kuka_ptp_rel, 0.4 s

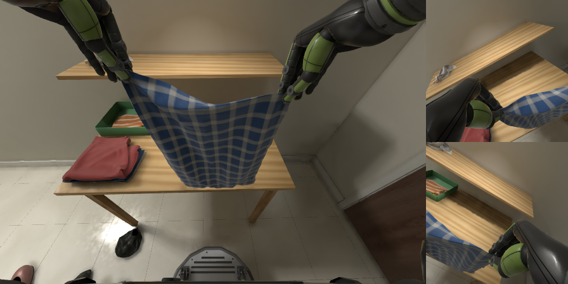R joints 121 48 -64 120 -82 102 -102, 357 -138 477, 4 18 -98, 100 1 4, 0, tips 15 34 124, 22 47 124, 4 45 125, -12 47 122, -28 49 109. L joints 134 50 -75 114 -75 97 -106, 355 148 515, 2 -22 -97, -100 0 -2, 0, tips 15 -42 125, 17 -51 126, 4 -45 125, -13 -47 122, -27 -49 110. Torso joints 395. Base. Head 0 46. Camera 103 0 605, 70 0 -72, 0 -100 0

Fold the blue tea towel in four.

R: PTP_REL {A1 -1.25, A2 1.29, A3 -0.01, A4 1.73, A5 0.01, A6 -0.56, A7 0.32}
L: PTP_REL {A1 -1.01, A2 0.52, A3 -0.17, A4 1.67, A5 -0.40, A6 -0.72, A7 0.56}
